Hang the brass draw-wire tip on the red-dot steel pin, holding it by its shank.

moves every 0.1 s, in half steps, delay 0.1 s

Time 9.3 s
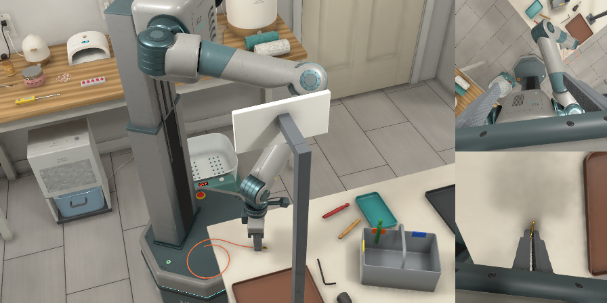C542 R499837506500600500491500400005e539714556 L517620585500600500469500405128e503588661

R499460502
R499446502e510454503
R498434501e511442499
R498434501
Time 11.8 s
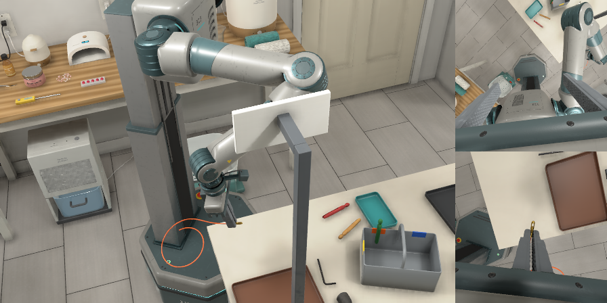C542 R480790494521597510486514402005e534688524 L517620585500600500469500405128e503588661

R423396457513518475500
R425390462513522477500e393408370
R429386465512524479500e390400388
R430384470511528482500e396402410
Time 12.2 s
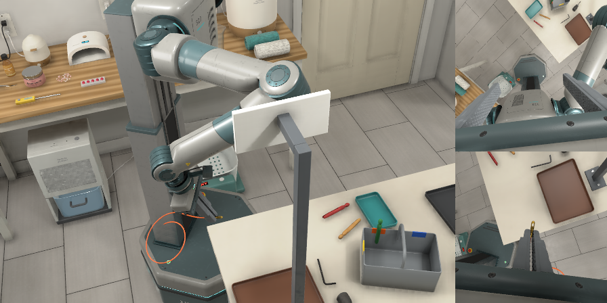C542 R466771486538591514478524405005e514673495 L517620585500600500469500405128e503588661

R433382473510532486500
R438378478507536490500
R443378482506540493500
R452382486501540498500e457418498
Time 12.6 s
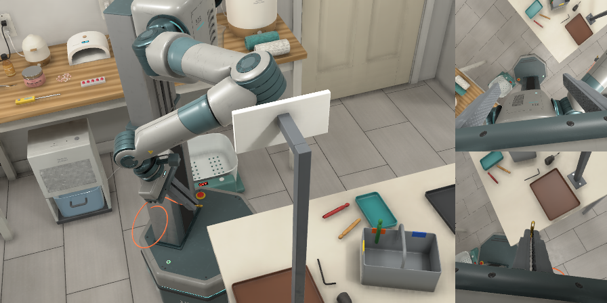C542 R457754481546588511465529411005e504662488 L517620585500600500469500405128e503588661

R462392489498540499500e471418513
R474408495496534501500e487428523
R484428498495528503500
R490448499497520503500
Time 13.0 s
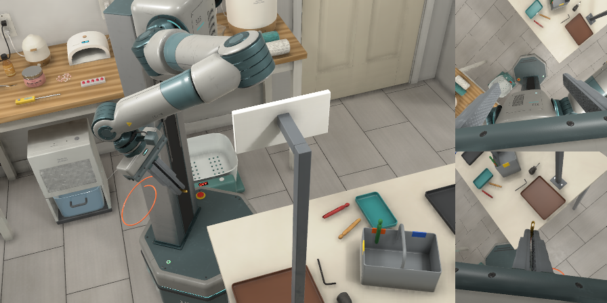C542 R451736480547588499446528421005e498648489 L517620585500600500469500405128e503588661

R496466501497514503500
R498482501
hold
hold
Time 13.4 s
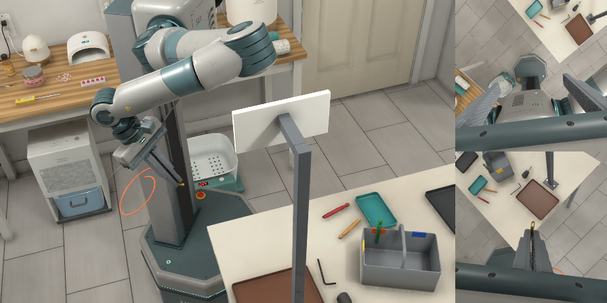C542 R451732479545589496441527424005e499645491 L517620585500600500469500405128e503588661

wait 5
R497500503
hold
hold
R499500504
L499506504
R499498504e500502506 L499512504e500512500
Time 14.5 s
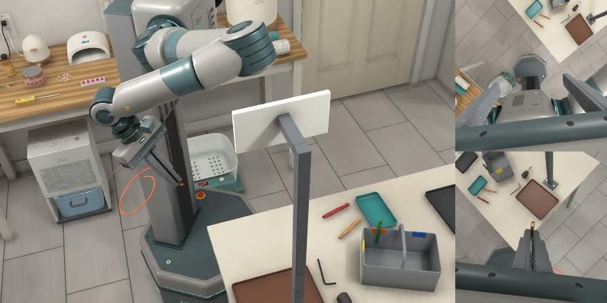C542 R450732479545589496441527424005e499645492 L517620585500600500469500405128e503588661

Re502506509 L499520504e500520500
Re501510513 L496526505e498530499
Re502514515 L497532503e500534500
Re501516517 L497538503e500540500
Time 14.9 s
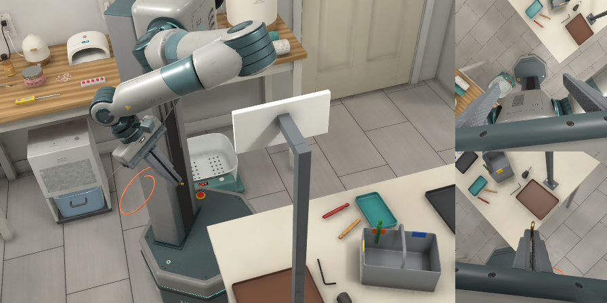C542 R450732480545589495441527424005e499647493 L517623585500600500469500405128e503591661

Re503520519 L499544504e500544500
Re502522521 L499548504e500550500
Re502526521 L499552504e500554500
Re502526523 L497556503e500556500
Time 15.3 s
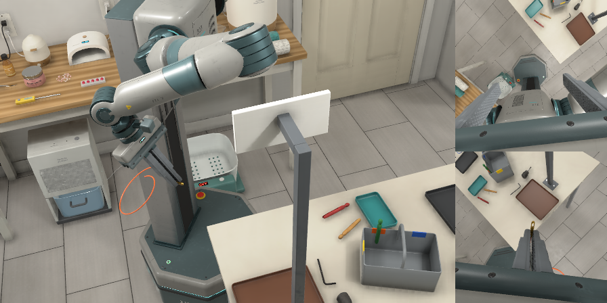C542 R450732480545589495441526424005e500650496 L517630585500600500469500405128e503599661

Re502528523 L497558503e502556501
Re500526523 L497560503e501556502
Re500528523 L497560503e501556502
Re500528523 L499560504e501556502
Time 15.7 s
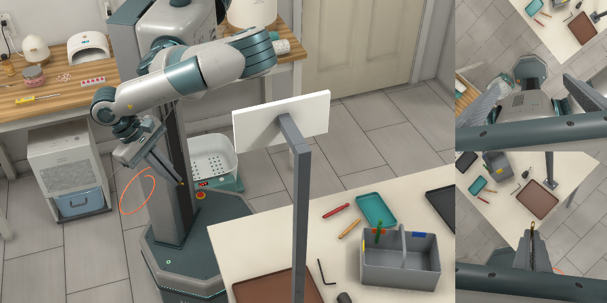C542 R450732480545589495441526424005e500654500 L517639585500600500469500405128e504607661

Re500530523 L499558504e501556502
Re498530522 L499556504e500556500
Re498530522 L497552503e499556498
Re498530522 L497548503e499554498
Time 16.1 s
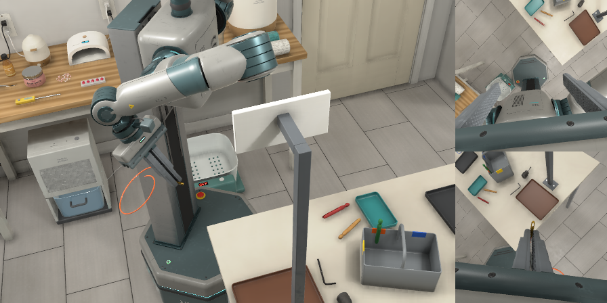C542 R450732480545589495441526424005e500658503 L517647585500600500469500405128e504614661

Re497526518 L497542503e499548498
R499502504e498524514 L497538503e501540498
Re497518512 L497532503e499530498
L497524503e500524500
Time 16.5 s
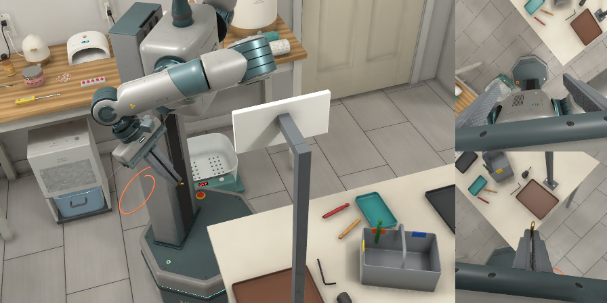C542 R450732480545589496441527424005e500663507 L517655585500600500469500405128e503623661

L499518504e500516500
hold
R498502501
hold
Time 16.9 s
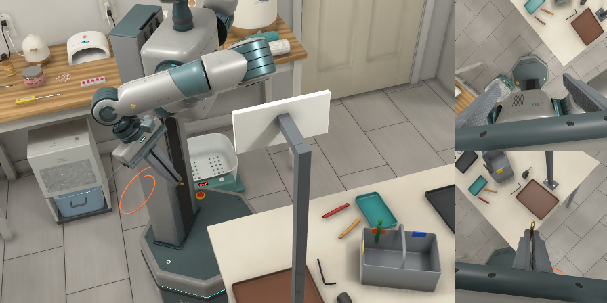C542 R451732480545589496441527424005e500664507 L517657585500600500469500405128e503625661

hold
R498496501498502499500e498490508
R499488504498506499500e498478522
R499472504494512500500e498462543
R501458504491518504500e502450567
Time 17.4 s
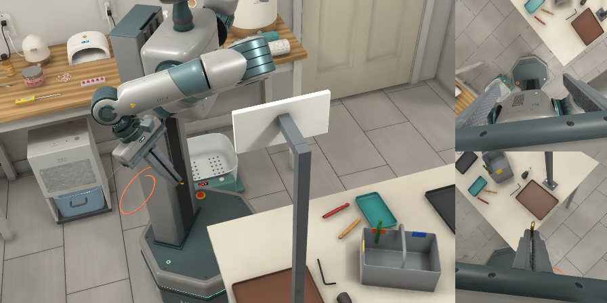C542 R450731479546589494439526425005e500661510 L517657585500600500469500405128e503625661

R507438504486524504500e509438600
R515426504482530505500e515436629
R528414504476534504500e525442655
R538406505470536504500e542468660
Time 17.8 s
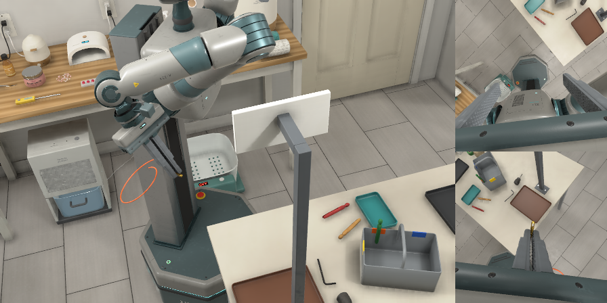C542 R452721480542589482429519432005e502651528 L517657585500600500469500405128e503625661

R551404504464536502500e567510639
R560406502463536500500e591556605
R571410499461534497500e598582588
R580414498460530495500e592590586
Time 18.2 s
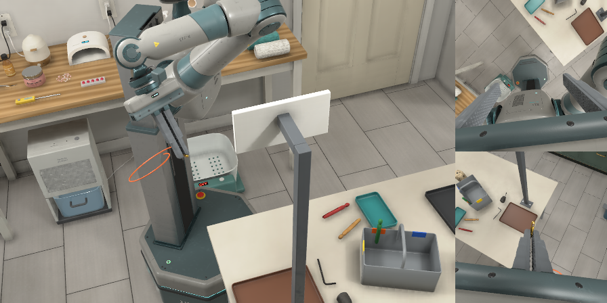C542 R459708480535585461418508444005e510653544 L517657585500600500469500405128e503625661

R590418498458526492500e589604583
R599422501455524489500e585616582 L495500503
R612430502454522487500e583634582
R622438501454520485500e581656567
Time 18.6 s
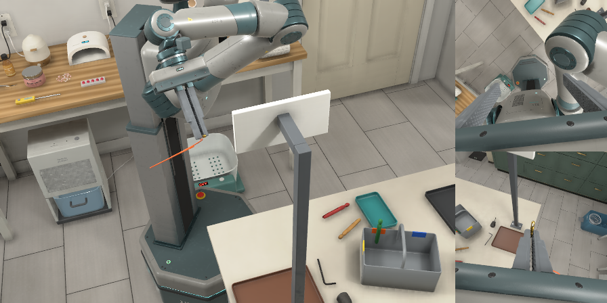C542 R475692479528570435409498459005e529674561 L517657585500600500469500405128e503625661

R630442502455518483500e575678542
R633444500455516481500e564692508
R626442494457516482500e548688476
R612440486463516485500e532662461
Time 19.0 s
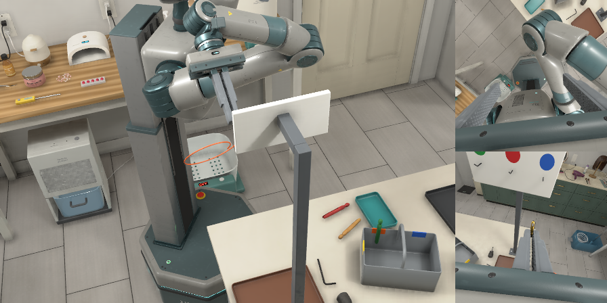C542 R495682479524550417405497470005e540703565 L517657585500600500469500405128e503625661

R584442474470512487500e516608459
R555446466479510492500
R529456464
R512470472
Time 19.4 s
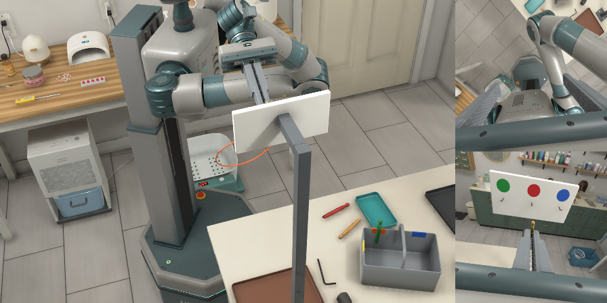C542 R509673474520535409402499478005e542716559 L517657585500600500469500405128e503625661

R505484483
hold
hold
hold
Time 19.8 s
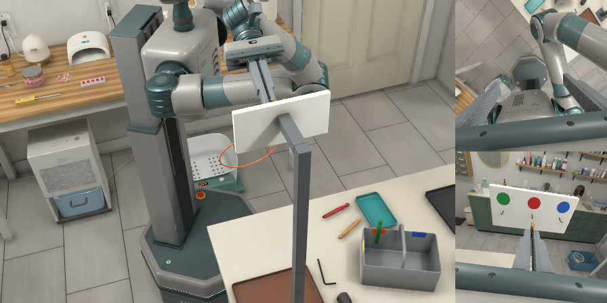C542 R510670471520534408402499479005e542715557 L517657585500600500469500405128e503625661

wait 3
R496502501
hold
hold
R496500501
hold
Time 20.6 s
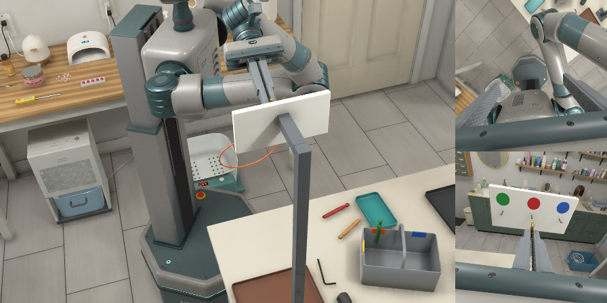C542 R510670471520533408402499479005e542715557 L517657585500600500469500405128e503625661

hold
R498500499
R499500496
R501502488
R504502480498500499500
R505502476499498498500
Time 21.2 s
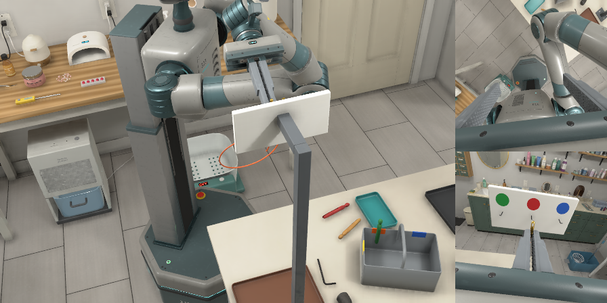C542 R510670470520533408402499479005e542715556 L517657585500600500469500405128e503625661

R505502474
R504500480
R502500486
hold
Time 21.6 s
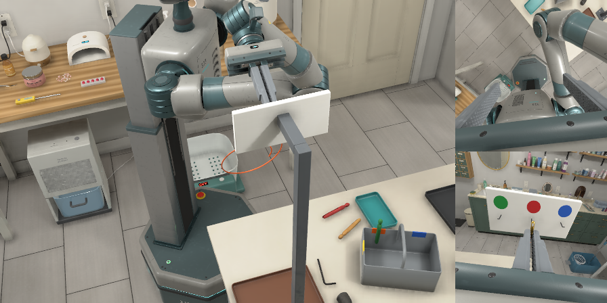C542 R511671466521533408402499478005e542715554 L517657585500600500469500405128e503625661

hold
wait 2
R498502501
R500504500
R501504498
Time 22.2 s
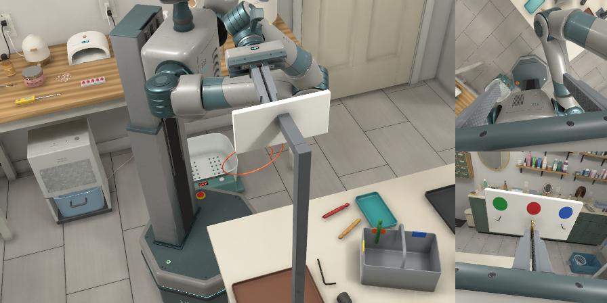C542 R511671465521533408402500478005e542716553 L517657585500600500469500405128e503625661

R501506496
R499506496
R500506494
R500506494
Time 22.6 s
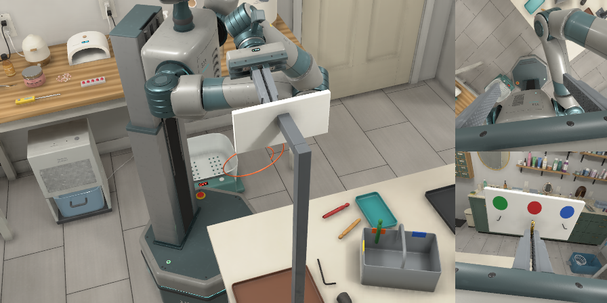C542 R512671464521533408402500478005e542716553 L517657585500600500469500405128e503625661

R500506494
R500506494498500499500
R500506494
R500506494494500498500
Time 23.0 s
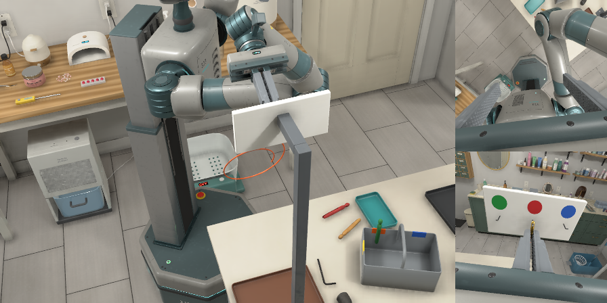C542 R512672463521532408402500478005e542718552 L517657585500600500469500405128e503625661

R500506494492500498500
R500506494490500499500
R500504494488500499500
R500502494487500496500
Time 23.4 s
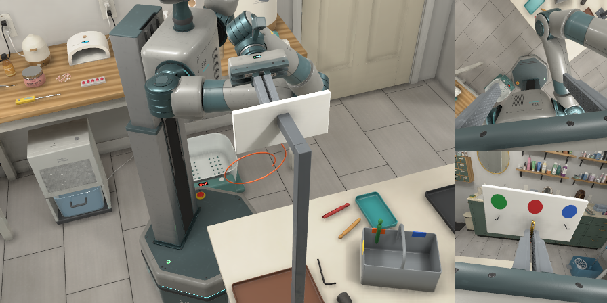C542 R512673462521529407403499478005e542720552 L517657585500600500469500405128e503625661

R500502492483500495500
R500504492483500495500
R500502492481500495500
R500502494483500495500
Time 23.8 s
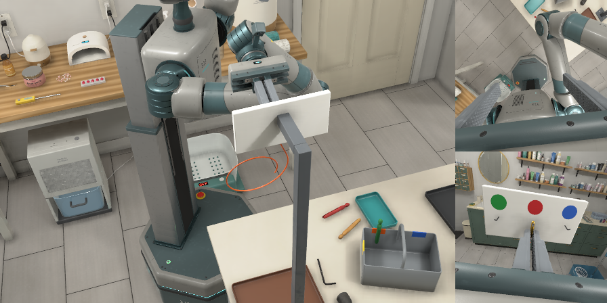C542 R513674460522519404402499478005e542728551 L517657585500600500469500405128e503625661

R499500496485500496500
R499502496488500497500
R499502496490500497500
R499504496492500498500
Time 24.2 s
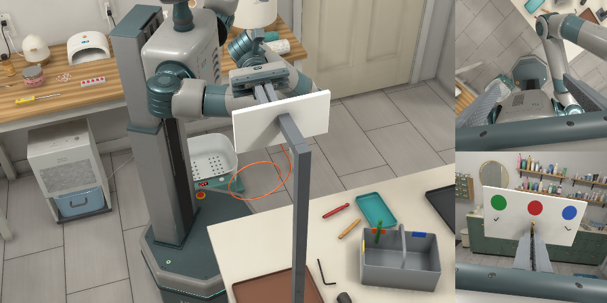C542 R513674459522512403402500478005e542733551 L517657585500600500469500405128e503625661

R499504496
R499502498496500499500
R498502499
hold
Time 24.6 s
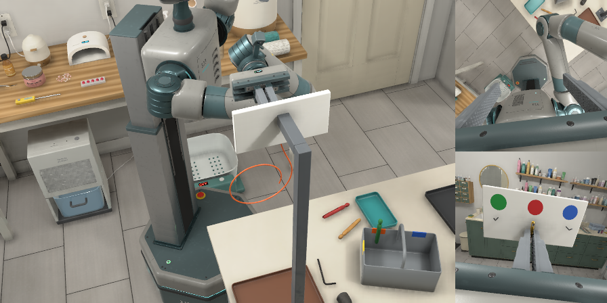C542 R513674458522509403402500478005e541736550 L517657585500600500469500405128e503625661

hold
hold
R498500501500500500540
R498500501500500500540
R498500501500500500534
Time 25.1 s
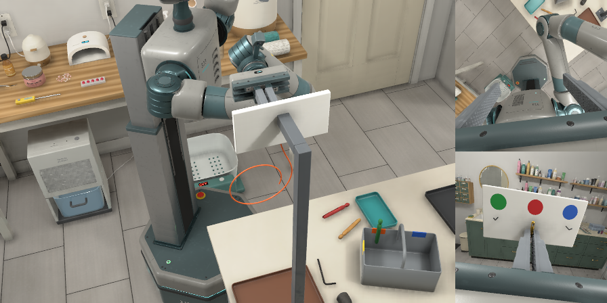C542 R513674458522508403402500478032e541736550 L517657585500600500469500405128e503625661

hold
R496500505e499504496
R495500511e498508491
R493502525500500500509e497508495
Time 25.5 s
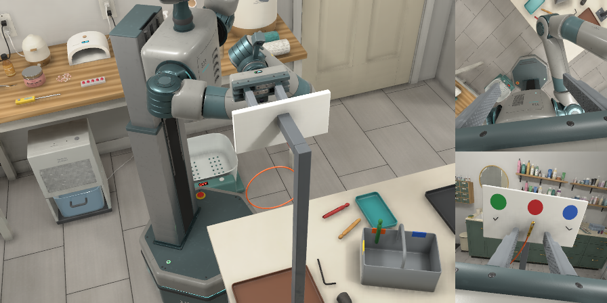C542 R513674458522508403402500478050e541737549 L517657585500600500469500405128e503625661

R488502542
R484500562500500500511e502506515
R480500579e501508511
R478500585500500500507e501502517
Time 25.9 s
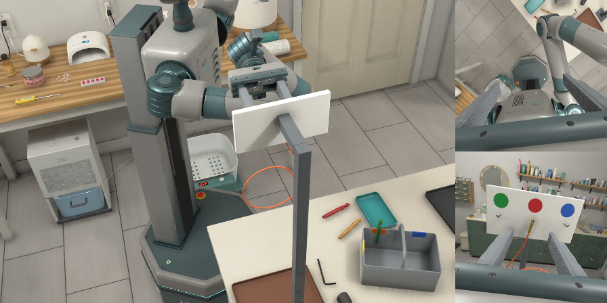C542 R512674463522508403402499478070e541737550 L517657585500600500469500405128e503625661

R477502581e504496530
R481502567e505492535
R486502550500500500503
R491500531
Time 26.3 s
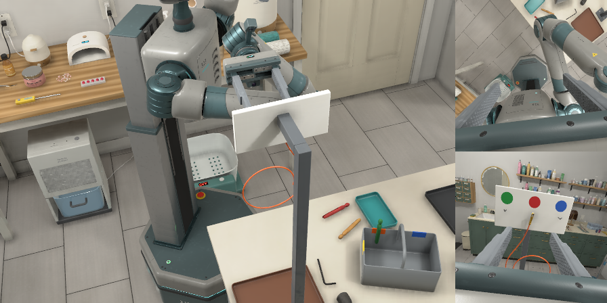C542 R509674477522508403402499478080e542737555 L517657585500600500469500405128e503625661

hold
hold
R497502503
hold
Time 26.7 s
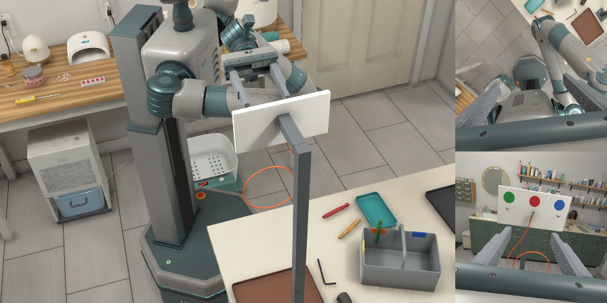C542 R508674480522508403402499478080e542737556 L517657585500600500469500405128e503625661

hold
hold
hold
hold
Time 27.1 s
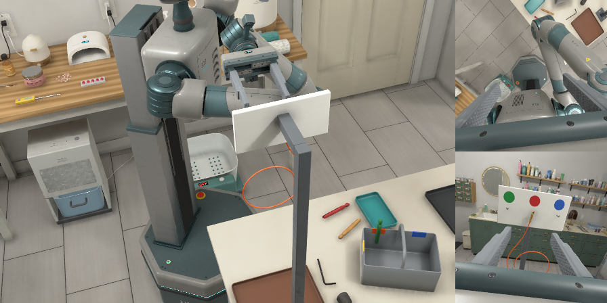C542 R508674480522508403402499478080e542737556 L517657585500600500469500405128e503625661

hold
hold
hold
hold
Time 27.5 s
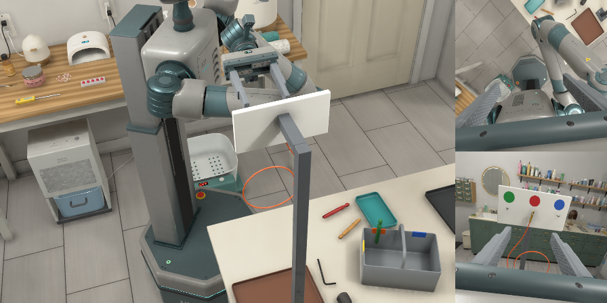C542 R508674480522508403402499478080e542737556 L517657585500600500469500405128e503625661

done
